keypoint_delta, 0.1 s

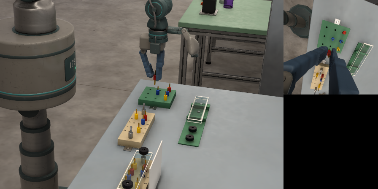R 70 645 1527, 1 100 0, 97 -1 -26, 10. Camera 752, 1 43 91, 100 -3 0

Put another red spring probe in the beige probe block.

R481500451505501496496501498
